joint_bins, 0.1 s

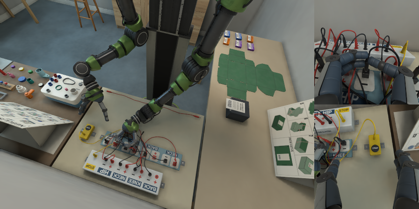R joints 30 -24 112 53 -85 43, 406 -258 104, 59 2 -80, 0 -100 -2, 126, tips 0 -75 145, 12 74 147, -12 74 147. L joints -47 2 51 20 35 76, 510 -48 61, 99 8 -7, 8 -100 -3, 0, tips 0 10 126, 12 -5 128, -12 -9 130. Torso joints 750. Base. Camera 664 124 810, -52 -10 -85, -28 96 6

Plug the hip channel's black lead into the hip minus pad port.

128 128 128 128 128 128 255 128 128 128 128 128 128 128 128 128 128 130 123 126 131 130 0 128 128 128 128 128 128 128 128 128 128 128 128 128
